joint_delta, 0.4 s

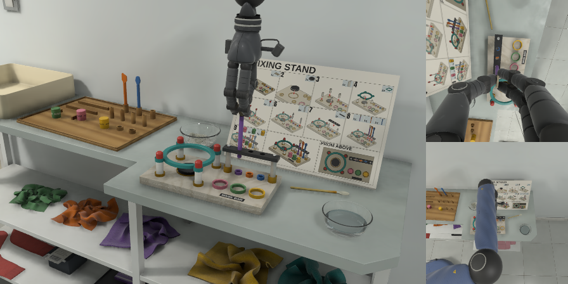R joints 118 48 -129 89 -73 18 -77, 822 -480 204, -1 0 -100, -91 -41 1, 0, tips 0 -10 176, 15 10 178, -15 9 178. Torso joints 743. Base. Camera 133 -1138 518, 62 68 -40, 75 -66 3

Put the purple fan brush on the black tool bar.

R480501493502525486507500t500510496i500492496m500492496 T501 B500500500
